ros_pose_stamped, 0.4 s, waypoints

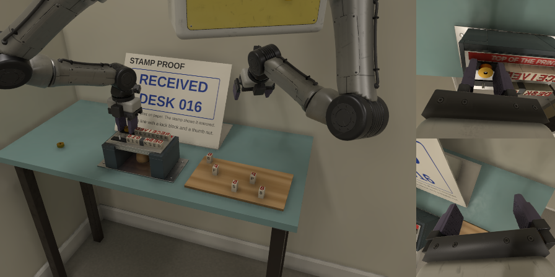R 262 -120 961, 57 0 -82, 0 -100 0, 94. L 278 289 866, 0 0 -100, -58 -82 0, 32. Base. Camera -754 218 1422, 84 -16 -52, -19 -98 0
right_pose: {position: {x: 0.2616, y: -0.1202, z: 0.9611}, orientation: {x: -0.953, y: 0.002, z: -0.301, w: 0.000}}
right_gripper: {position: 0.0940}
left_pose: {position: {x: 0.2778, y: 0.2894, z: 0.8663}, orientation: {x: 0.953, y: -0.302, z: -0.001, w: 0.000}}
left_gripper: {position: 0.0324}
base: {forward: 0.0000, left: 0.0000, turn_left: 0.000}

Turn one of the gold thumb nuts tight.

left_pose: {position: {x: 0.2788, y: 0.2897, z: 0.8821}, orientation: {x: 0.968, y: -0.252, z: -0.001, w: 0.000}}
